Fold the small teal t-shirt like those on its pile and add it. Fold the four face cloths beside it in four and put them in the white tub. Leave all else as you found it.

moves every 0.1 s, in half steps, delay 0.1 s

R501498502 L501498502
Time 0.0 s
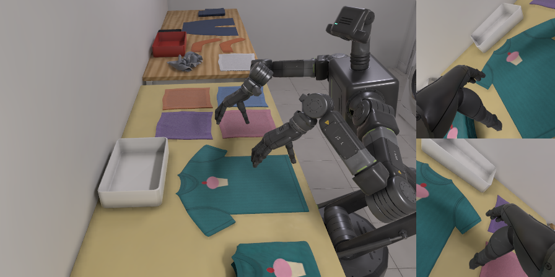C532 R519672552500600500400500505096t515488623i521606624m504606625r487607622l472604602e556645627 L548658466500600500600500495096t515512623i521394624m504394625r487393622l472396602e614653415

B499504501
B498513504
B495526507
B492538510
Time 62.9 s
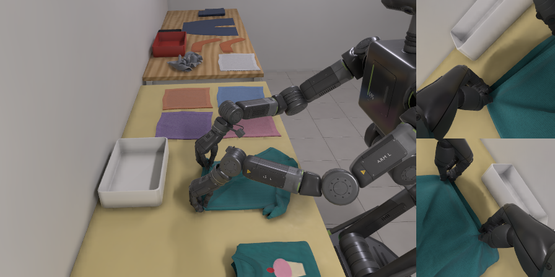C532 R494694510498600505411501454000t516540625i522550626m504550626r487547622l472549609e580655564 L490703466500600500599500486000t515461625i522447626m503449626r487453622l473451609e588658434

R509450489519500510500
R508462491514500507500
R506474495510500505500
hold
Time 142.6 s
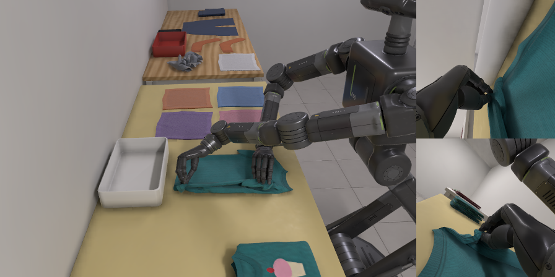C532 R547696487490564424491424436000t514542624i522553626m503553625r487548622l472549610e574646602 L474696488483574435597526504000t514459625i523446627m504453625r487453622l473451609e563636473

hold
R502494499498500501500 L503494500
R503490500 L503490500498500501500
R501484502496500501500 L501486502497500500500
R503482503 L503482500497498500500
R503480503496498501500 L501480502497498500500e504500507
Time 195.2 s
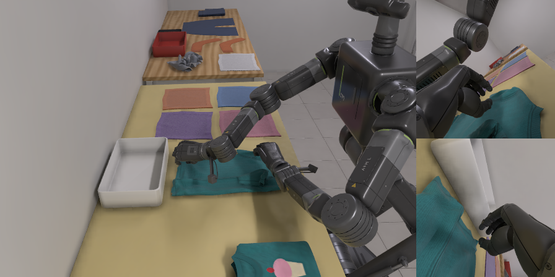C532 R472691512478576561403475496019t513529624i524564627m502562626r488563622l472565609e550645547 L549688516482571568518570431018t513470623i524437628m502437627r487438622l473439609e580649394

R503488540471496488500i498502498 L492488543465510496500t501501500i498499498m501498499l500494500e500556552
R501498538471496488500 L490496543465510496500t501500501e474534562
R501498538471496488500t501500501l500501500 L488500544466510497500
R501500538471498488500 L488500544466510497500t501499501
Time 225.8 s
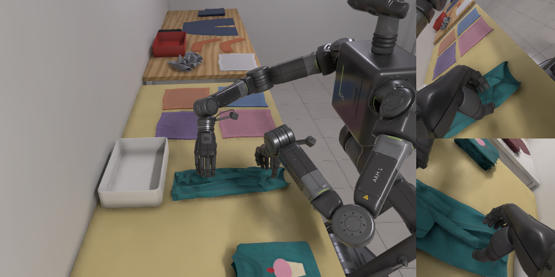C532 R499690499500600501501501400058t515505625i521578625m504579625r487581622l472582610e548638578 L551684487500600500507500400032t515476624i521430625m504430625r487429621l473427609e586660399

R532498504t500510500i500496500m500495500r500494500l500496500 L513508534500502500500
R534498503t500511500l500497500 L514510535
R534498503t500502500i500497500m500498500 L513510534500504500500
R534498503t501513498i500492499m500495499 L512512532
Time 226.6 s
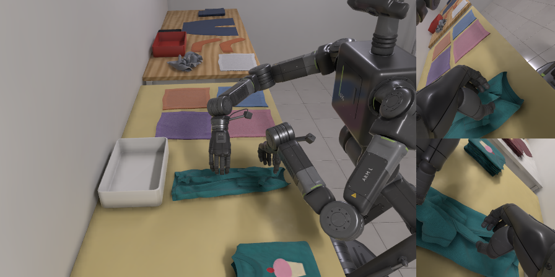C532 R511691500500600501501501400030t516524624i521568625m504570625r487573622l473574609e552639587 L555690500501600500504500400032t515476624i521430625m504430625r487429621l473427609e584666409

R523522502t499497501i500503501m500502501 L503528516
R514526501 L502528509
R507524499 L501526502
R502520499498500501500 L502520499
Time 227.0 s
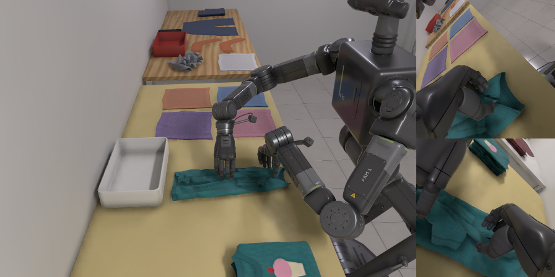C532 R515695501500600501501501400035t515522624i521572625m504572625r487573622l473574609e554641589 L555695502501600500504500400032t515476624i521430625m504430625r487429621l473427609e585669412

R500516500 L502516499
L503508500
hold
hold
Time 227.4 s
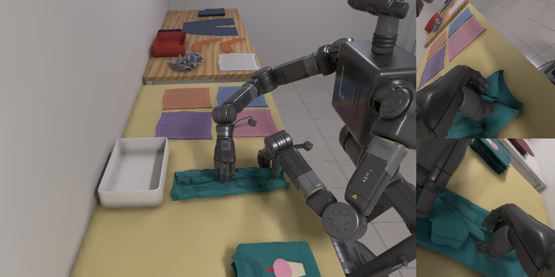C532 R515699501500600500501500400035t515522624i521572626m504572625r487573622l473574609e554643588 L555698502501600500504500400032t515476624i521430625m504430625r487429621l473427609e587670412

R503498500
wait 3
L500498500
hold
L502498499
L502498499
hold
hold
R502502499 L503502500
R502508499 L503510500
R502514499 L503516500
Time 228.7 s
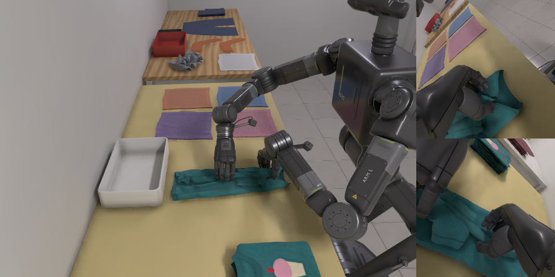C532 R515699501500600500501500400035t515522624i521572626m504572625r487573622l473574609e555643588 L555699502501600500504500400032t515476624i521430625m504430625r487429621l473427609e587670412

R503516500 L500516500
R501514502 L500512500
R501508502
L503502500
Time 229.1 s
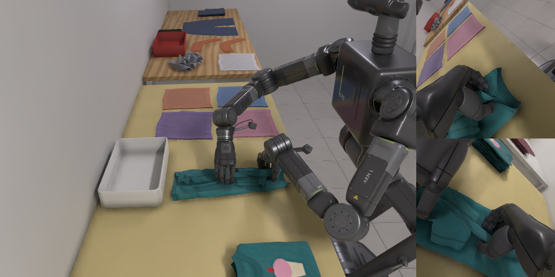C532 R515701500500600500501500400035t515522624i521572626m504572625r487573622l473574609e555645588 L555701502501600500504500400032t515477624i521430625m504430625r487429621l473427609e588671412

R503502500
hold
hold
hold
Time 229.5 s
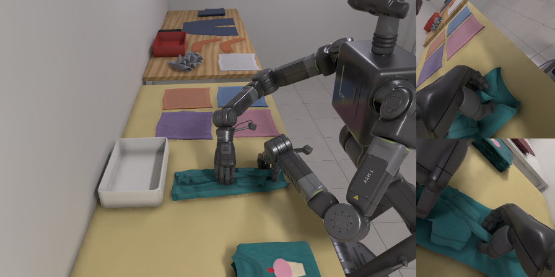C532 R515702500500600500501500400035t515522624i521572626m504572625r487573622l473574609e555645587 L555702502501600500504500400032t515477624i521430625m504430625r487429621l473427609e588671412

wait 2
Rt500496500i501504500m500503500r500503500l500503500 L501500502t500504500i500496500m500495500r500496500l500496500
Rt500489500i501511499m500510500r500508500l500509500 Lt500510500i500490500m500490500r500490500l500490500
Rt500482499i501519498m500518499r500513500l500514500 Lt500515500i500485500m500484500r500486500l500486500
Rt501475499i500525498m500525499r500515500l500513499 L502500499t500521500i500481500m501478499r500484500l500484499
Rt501471497i500528497m500528497r500518500l500512498 Lt500526499i500476499m501474498r500483500l500485497
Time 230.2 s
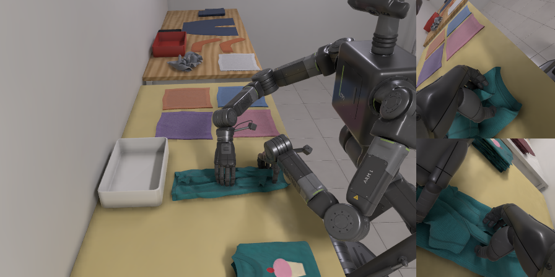C532 R515702500500600500501500400051t515514624i522581625m504580625r487580622l472583609e555645587 L555702502501600500504500400048t515484624i521421625m504421625r487420621l473418609e588671412

Rt501471494i499516500m500530496r500518499l500512496 Lt501527497i500481500m501471497r500482500l500486495
Rt501476492i499509500m500526495r500516499l500511495 Lt501527493i500485499m501472496r500484500l500490495
Rt500494498i500500501m500518496r500510499l500510495 Lt501517494i500495500m500489500l500492496
R500500500t499506503m500499502 L503502500t500503499i500498500m499504502r500495500
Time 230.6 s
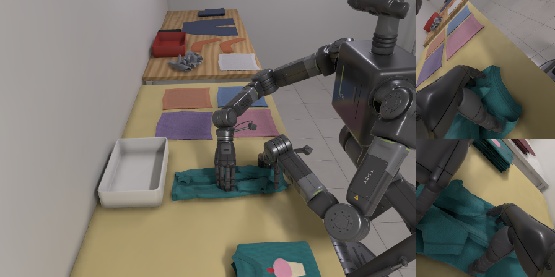C532 R515703501500600500501500400096t516480619i521607624m504615622r487602622l472598605e555645587 L555703502501600500504500400096t515515622i521396625m505388623r487398622l472400605e589671412

Rt499511505m500488505 Lt499493503m499511503
R502500499t501508503m500486505 L500502500t499490504
R502500499t500504502m500490503 L500502500m500505501
Ri499499500m500493501 Lm500504501
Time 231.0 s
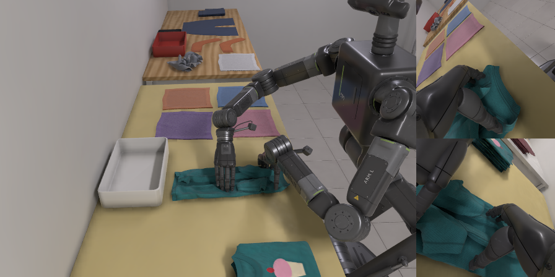C532 R515703500500600500501500400096t516487622i521606624m504611624r487606621l472605602e555645587 L555703502501600500504500400096t515515622i521396625m504391624r487393622l472396602e589671412

R501502502m500493501 L502500499t500498501m500504501
L502500499m500504501
Rm500494502 Li500497499m500504501
Ri500501500 Lm500504501
Ri501500500 Lt500499500
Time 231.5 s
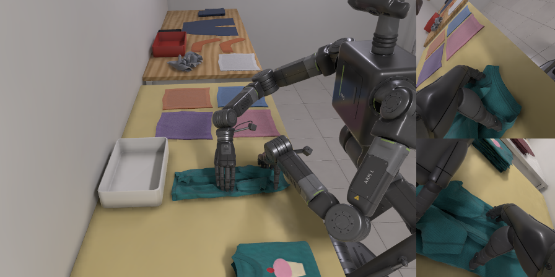C532 R515703500500600499501499400096t515488623i521605624m504608624r487606621l472605602e555645587 L555703502500600500504500400096t515513623i521396625m504393625r487393622l472396602e589671412

Ri500499500m500495501 Lm500504501
R501500502i500500501m500495501
Ri500501500m500495501 Li500501500
R501502502 L502502499
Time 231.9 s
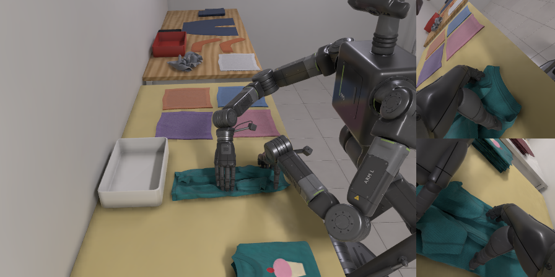C532 R515703500500600499501499400096t515488623i521604624m504606625r487606621l472605602e555645587 L555703502500600501504501400096t515512623i521393624m504394625r487393622l472396602e589671412

hold
Lt500499500
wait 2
R500500503 Lt500498500
Rm500497500 Lm500502500
R501502502 Lt500498500
R501502502 L502500499t501498500
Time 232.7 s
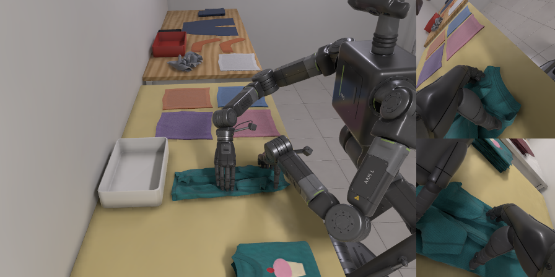C532 R515703500500600499501499400096t515488623i521606624m504605625r487606621l472605602e555645587 L555703502500600501504501400096t515510623i521394624m504394625r487393622l472396602e589671412

Lm500502501
Rm500498501 L500502500t501498501
L500502500m500501501
Lt500501501
Rm500499501 L502500499t500501500
hold
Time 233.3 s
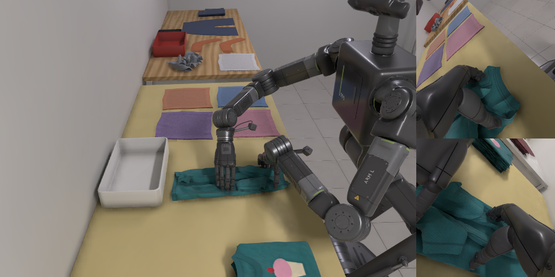C532 R515703500500600499501499400096t515488623i521606624m504605625r487606621l472605602e555645587 L555703502500600501504501400096t516508623i521394624m504394626r487393622l472396602e589671412

R501500502 Lt500499499
hold
L500502500t500499500
Rm501499500 Lt499501501
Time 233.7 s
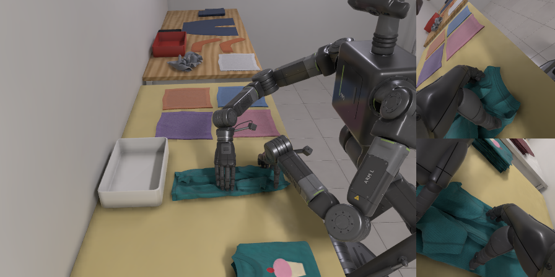C532 R515703500500600499501499400096t515488623i521606624m504606626r487606621l472605602e555645588 L555703502500600501504501400096t516508623i521394624m504394626r487393622l472396602e589671412

Lt499503501
Lt499503500m499500500
L502500499t500502499m500500499
hold
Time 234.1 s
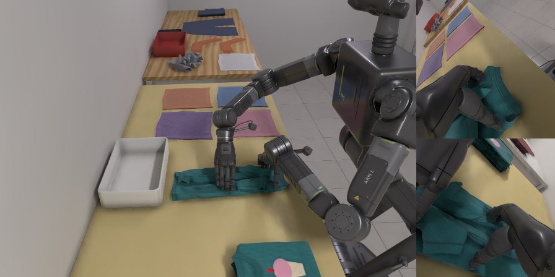C532 R515703500500600500501500400096t515488623i521606624m504606626r487606621l472605602e555645588 L555703502500600501504501400096t515511623i521394624m504394626r487393622l472396602e589671412

Lt500501499
Rm500499500 Lm500500501
Rm500500499 L501502502t500501500
hold
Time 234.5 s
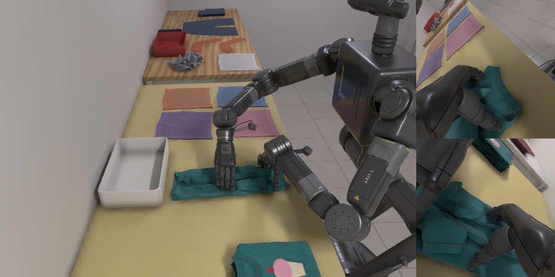C532 R515703500500600500501500400096t515488623i521606624m504606625r487606621l472605602e555645588 L555703502500600500504500400096t515512622i521394624m504393625r487393622l472396602e589671412

Lt500500501
Rm500500501 L502500499
R500502500
hold
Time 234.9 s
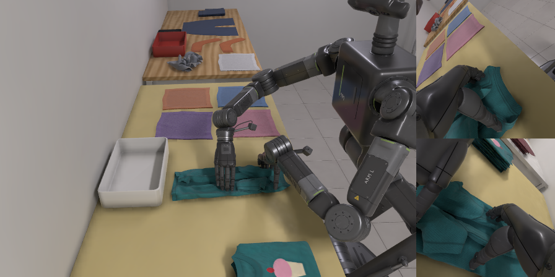C532 R515703500500600500501500400096t515488623i521606624m504606624r487606621l472605602e555645587 L555703502500600501504501400096t515513623i521394624m504394625r487393622l472396602e589671412

R503500500 Lt501499500
hold
Lt501499501
hold
hold
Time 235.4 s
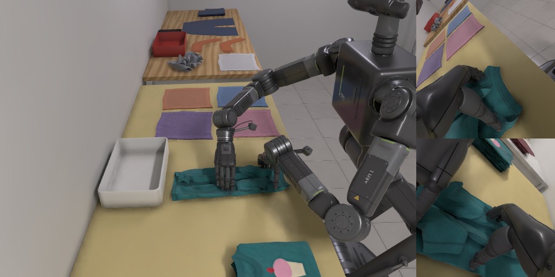C532 R515703500500600500501500400096t515488623i521606624m504607625r487606621l472605602e555645588 L555703502500600500504500400096t515512623i521394624m504393625r487393622l472396602e589671412

hold
hold
Rm500499500
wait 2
Rm500499501 Lm499501500
hold
Lt499500500
Lm500501500
R500502500
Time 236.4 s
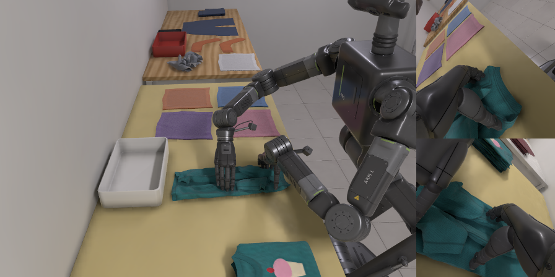C532 R515703500500600500501500400096t515488623i521606624m504606626r487606621l472605602e555645588 L555703502500600500504500400096t515512623i521394624m504394625r487393622l472396602e589671412

hold
R500498500 L500498500
R501482502m500499500 L502480499t500501499
R500460500 L502458499498500501500
R498444501502502499500 L502444496498498501500t501501500
R502440506502506499500m500501500 L504440489498496501500
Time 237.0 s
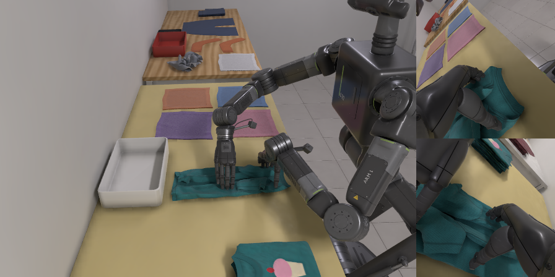C532 R515700501500600500501500400096t515488623i521606624m504606626r487606621l472605602e555644588 L555699502500600500504500400096t515512623i521394624m504394625r487393622l472396602e588670412

R511446525502512499500 L505446475500490500500m500499500
R521454546500518500500 L506454461500486500500
R530462572500520500500 L509462445500484500500t500499500
R539468585500522500500 L509468437500484500500
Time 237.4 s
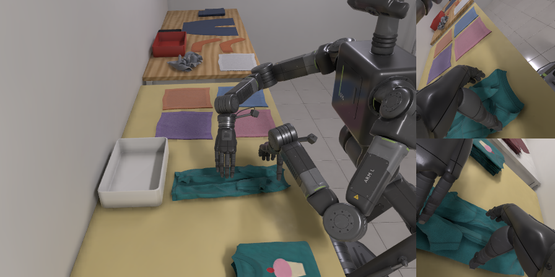C532 R515690504500600501495501400096t515488623i521606624m504606626r487607621l472605602e556639595 L555690499500600500508500400096t515513623i521394624m504394625r487393622l472396602e587668408

R543478587500522500500 L508478433500484500500
R545486580500522500500e559476581 L508488435500482500500
R549494569500524500500 L508494438500480500500
R553496562502528499500 L506496439500478500500e544470444
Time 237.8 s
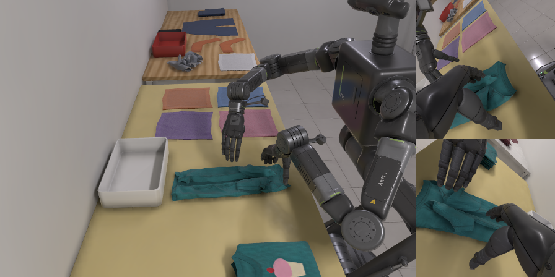C532 R524684522500600500478500402096t515488623i521606624m504606626r487607621l472605602e567636612 L557684485500600500521500402096t515512623i521394624m504393625r487393622l472396602e594664397

R559500557500530497500 L506498439497478500500
R561500553500530500500 L506500442499480498500
R564500548500526500500 L507500447500480500500
R559498539500522500500 L505500454500482500500e551482470
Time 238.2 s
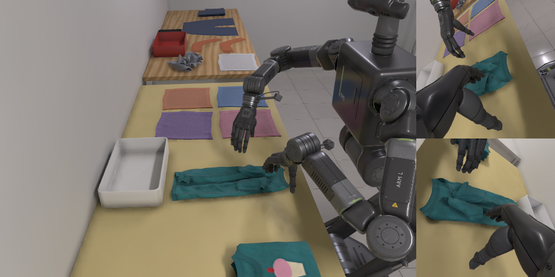C532 R535684534500600500459500409096t515488623i521606624m504606626r487607621l472605602e580632625 L558684473500600500536500407096t515512623i521394624m504393625r487393622l472396602e603658386

R549498529502518499500 L504500462500486500500e544492484
R535500520502514499500 L502500472500490500500e532498491
R518500511 L500500484e517498496
hold
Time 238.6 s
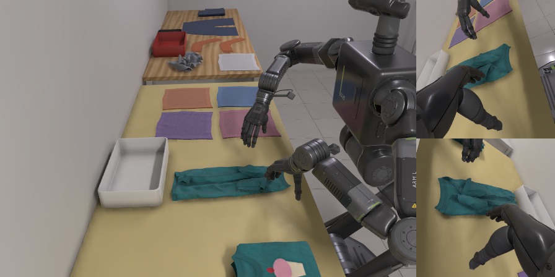C532 R545684540500600501447501415096t515488623i521606624m504606626r487607621l472605602e590628631 L559684465500600500545500411096t515512623i521394624m504393625r487393622l472396602e612655382

R500498500499500498500
L499500498
R500500500500500500500
hold
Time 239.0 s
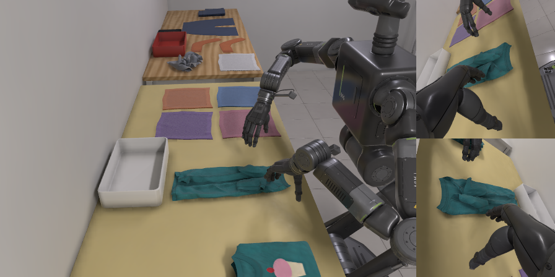C532 R546684541501600500446501416096t515488623i521606624m504606626r487607621l472605602e591627632 L559684464500600500546500411096t515512623i521394624m504393625r487393622l472396602e613655382

hold
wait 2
R496502498 L498500501
hold
hold
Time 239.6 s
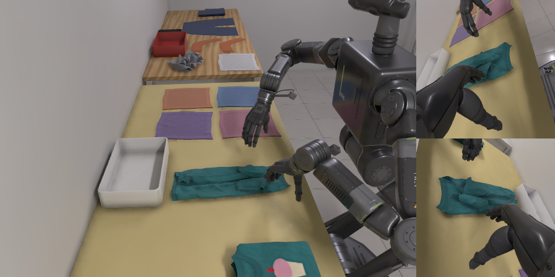C532 R546684541500600500446501416096t515488623i521606624m504606626r487607621l472605602e591628632 L559684464500600500546500411096t515512623i521394624m504393625r487393622l472396602e613655381

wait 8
L498498501
L498496507503504500500
L497492515508508501500
L497488524514512504500
